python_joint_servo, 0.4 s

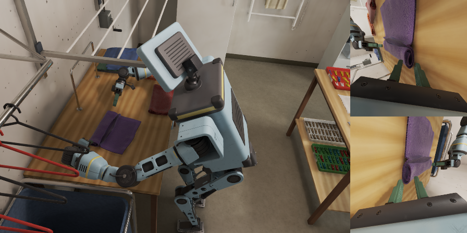R joints 89 50 -67 75 127 -63 173, 592 -229 833, 9 83 -55, -25 56 79, 29. L joints 89 24 -51 53 107 -79 171, 636 121 827, -6 -82 -57, 35 52 -78, 32. Torso joints 371. Base. Camera 127 1046 1994, 4 -73 -69, -99 -12 6
right.servo_j([1.553, 0.869, -1.172, 1.301, 2.222, -1.098, 3.018])
right.gripper.move(0.029)
left.servo_j([1.548, 0.421, -0.885, 0.924, 1.866, -1.379, 2.984])
left.gripper.move(0.032)
torso.move(0.371)
base.move(0.000, 0.000, 0.000)

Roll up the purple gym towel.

right.servo_j([1.597, 0.847, -1.282, 1.308, 2.278, -1.013, 3.017])
left.servo_j([1.553, 0.416, -0.982, 0.950, 1.933, -1.304, 3.000])
